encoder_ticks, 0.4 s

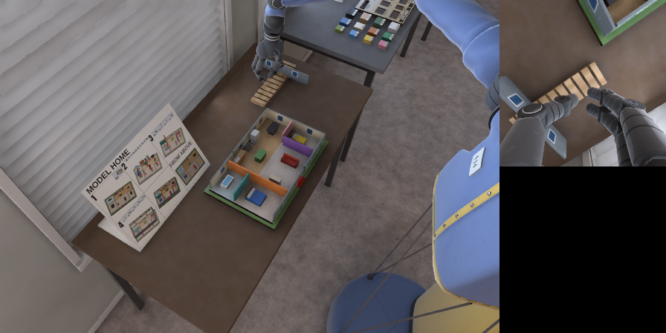R joints 88 64 -104 77 -70 5 67, 779 -660 116, 5 6 -100, 80 60 8, 13, tips 0 -19 177, 15 17 178, -15 17 178. Torso joints 813. Base. Camera 526 591 1285, 14 -55 -82, -97 -26 1
3045,2778,862,2930,1255,2104,2814,13,0,-19,177,15,17,178,-15,17,178,813,0,0,2048

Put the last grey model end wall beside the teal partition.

3072,2752,790,2755,1254,2197,2390,13,0,-19,177,15,17,178,-15,17,178,813,0,0,2048
